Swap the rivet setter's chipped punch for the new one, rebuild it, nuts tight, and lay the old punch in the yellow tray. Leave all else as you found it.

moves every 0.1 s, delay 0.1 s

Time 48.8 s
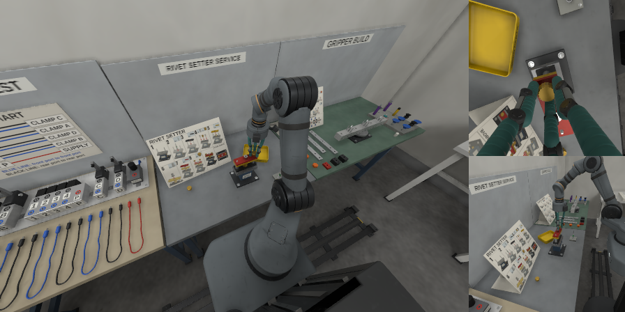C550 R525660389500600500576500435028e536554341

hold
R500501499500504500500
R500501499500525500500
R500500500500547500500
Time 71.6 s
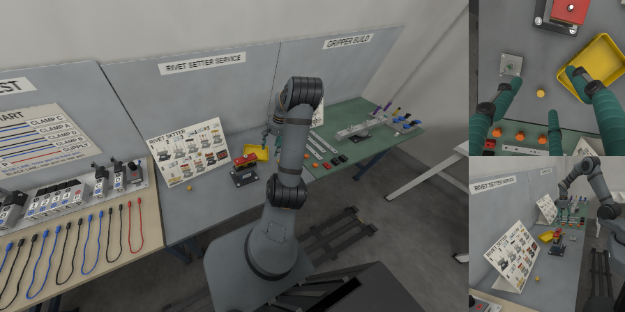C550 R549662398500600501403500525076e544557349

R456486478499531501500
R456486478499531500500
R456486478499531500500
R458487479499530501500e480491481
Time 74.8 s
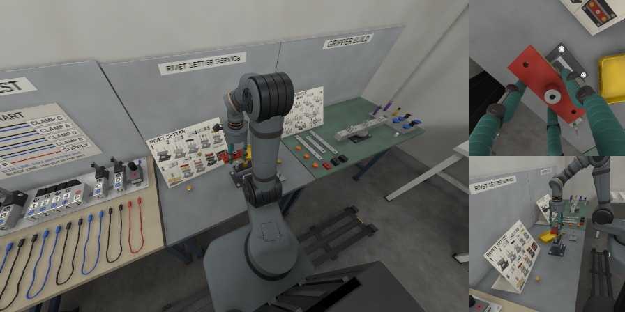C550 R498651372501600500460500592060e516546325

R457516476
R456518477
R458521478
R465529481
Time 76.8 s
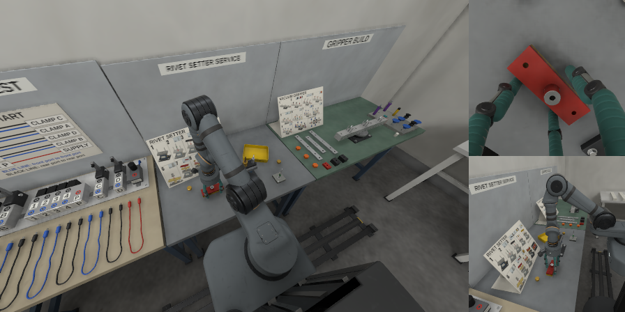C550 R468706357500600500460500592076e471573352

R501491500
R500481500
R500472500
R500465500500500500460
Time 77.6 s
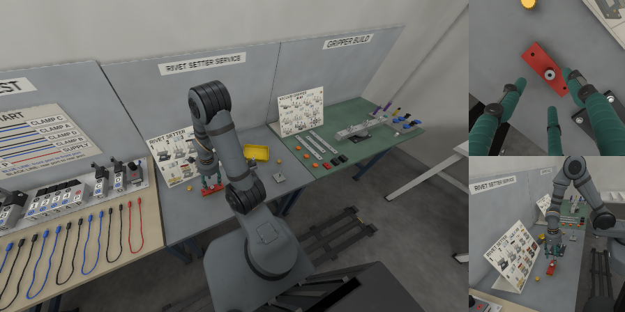C550 R469682357500600501460499592060e483556338

R522460514
R531467520
R537473524
R540476526
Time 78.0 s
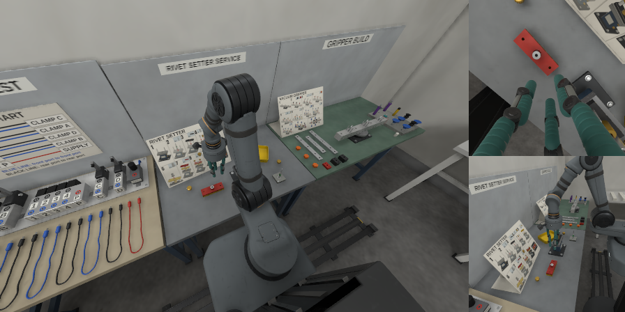C550 R479664364500600500460499592034e499548329

R541478526
R540480526
R536489523
R530502519
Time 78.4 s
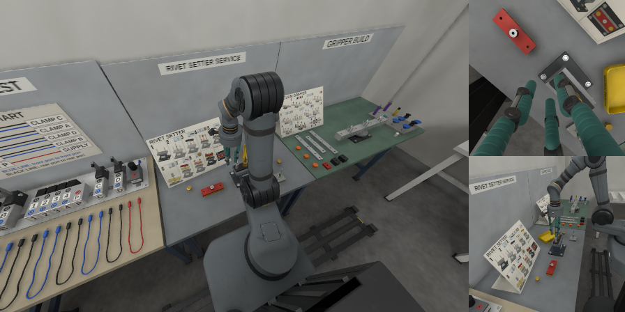C550 R496655375499600500460500592034e511547329

R517517512
R505528505
R500531500
R499528499
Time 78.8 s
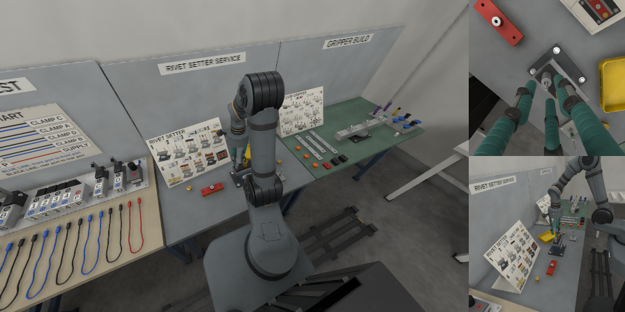C550 R503664379500600499460501592034e514549336

R500521500
R500514500
R500507500
R500502500
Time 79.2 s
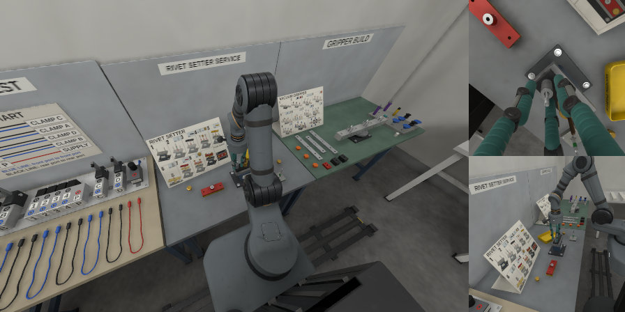C550 R502672378500600499460501592034e512552343

hold
R500500500501500500475
hold
R500500500500500500500
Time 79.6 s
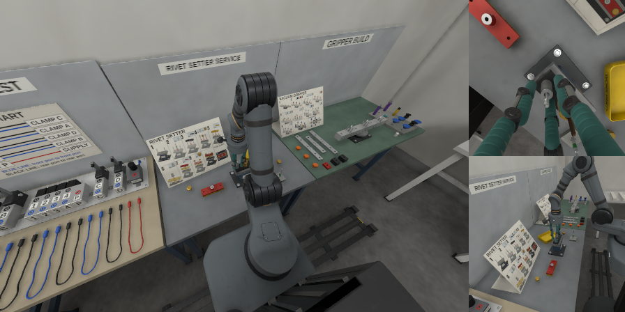C550 R502672379500600500460500592033e512552343

hold
hold
hold
hold
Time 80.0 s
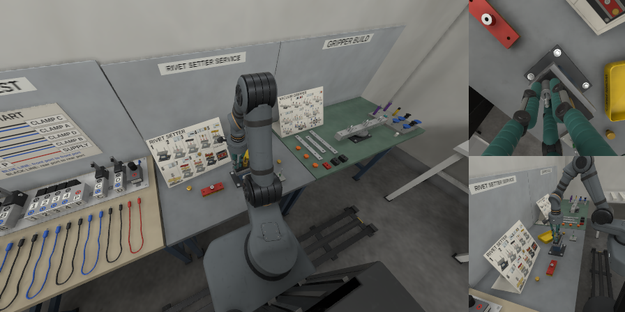C550 R502672379500600500460500592016e512552343

hold
hold
hold
R500489500
R500477500
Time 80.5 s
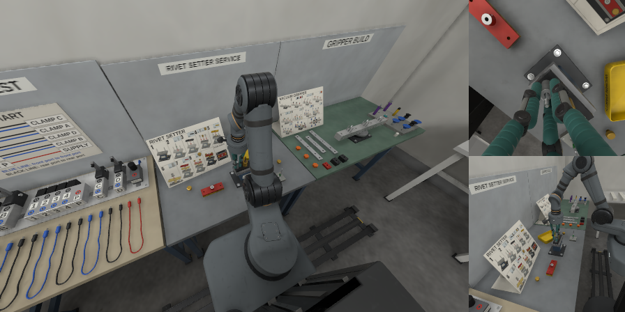C550 R503673379500600500460500592016e512552343

R500470499
R500468499
R500467500
R502468502
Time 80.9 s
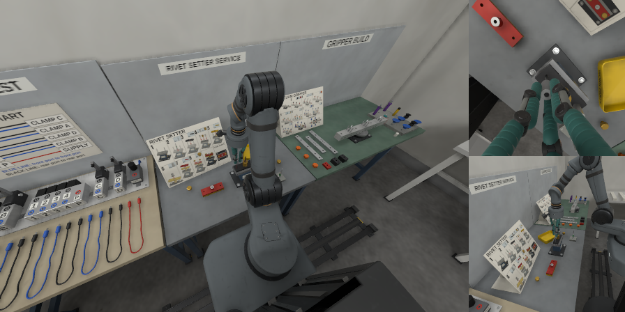C550 R502660379500600501460499592016e514548334

R512476509
R524486517
R534497526
R539504530
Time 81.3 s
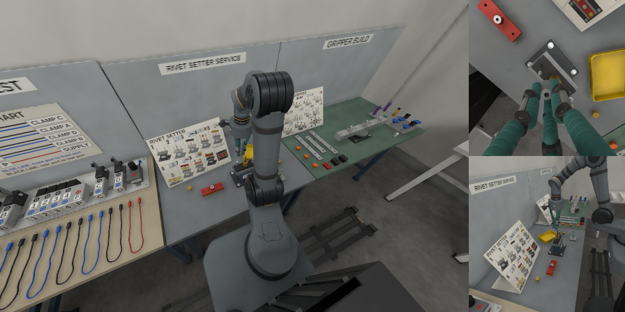C550 R508650382500600500460500592016e518547332

R541507531
R541506530
R541506530
R541506530
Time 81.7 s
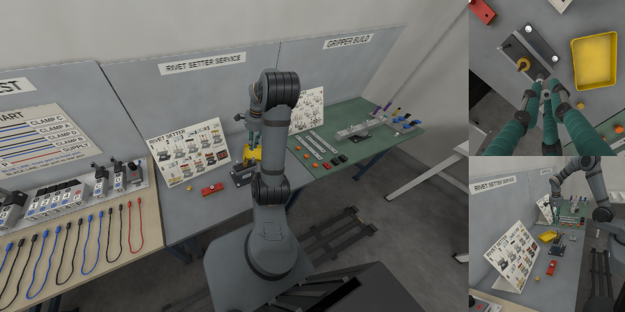C550 R525652395500600499460501592016e526551343

R541506531
R541506531
R540507530
R540508530
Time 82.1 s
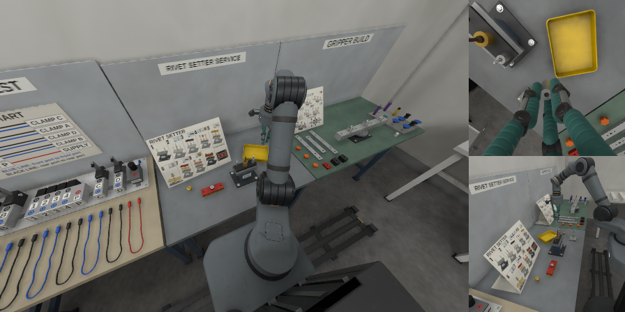C550 R543655408499600499460501592016e536559354

R539512530
R538517529
R534526526
R529533522
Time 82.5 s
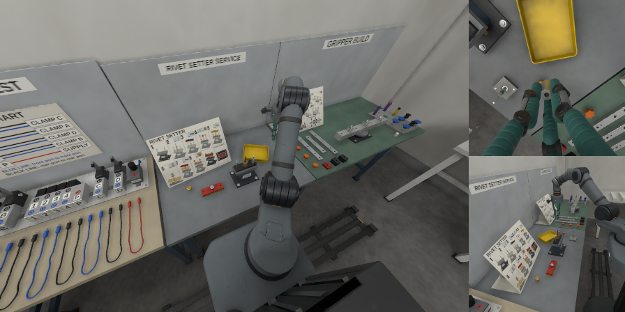C550 R558659419499600499460501592016e547572366

R522540518
R515545514
R509546508
R504544504
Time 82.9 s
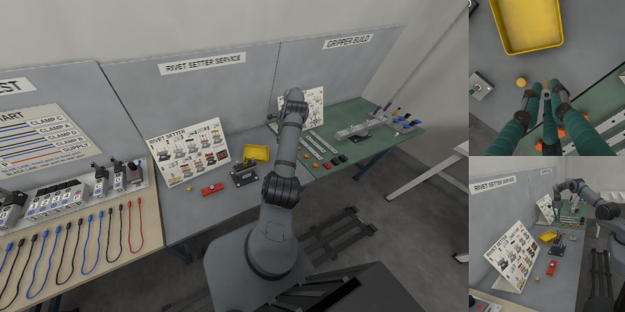C550 R571677428499600499460501592016e554590374

R501539502
R499533502
R498525501
R498518501
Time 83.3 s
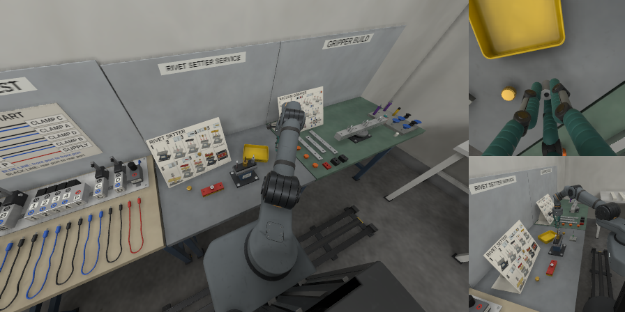C550 R572695429500600500460500592016e556599377

R499513500
R500510500500500500517
hold
hold
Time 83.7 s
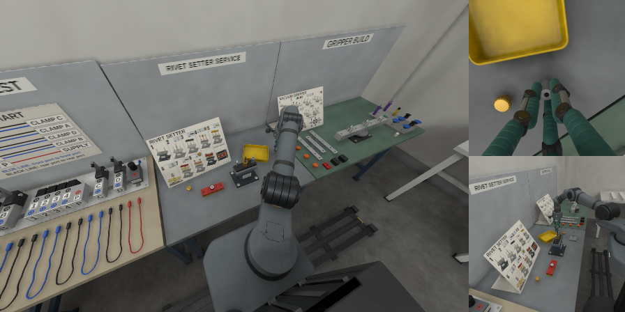C550 R572702429500600500460500592016e556604378

R499500500
hold
hold
R500500500
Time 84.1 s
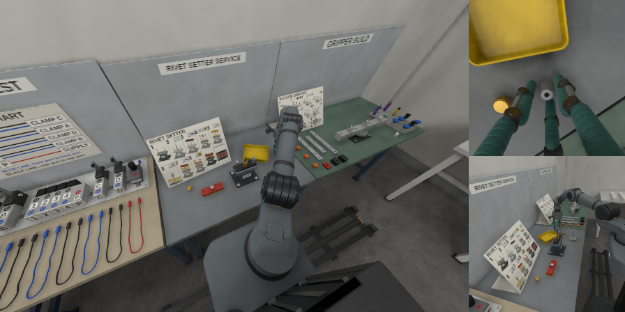C550 R572702429500600500460500592033e556604378

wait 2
R500494500
R500486500
R500479500
R499475499
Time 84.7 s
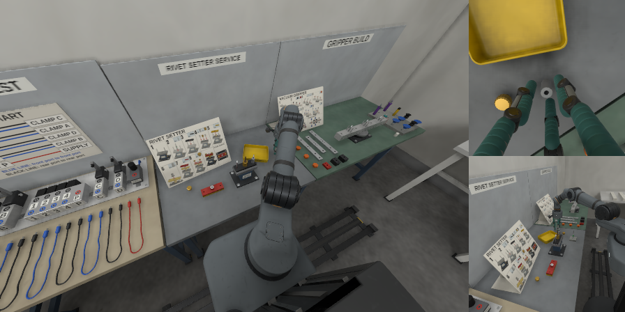C550 R572699429500600500460500592033e556602377

R493471493
R485469486
R477469479e488455484
R472471475
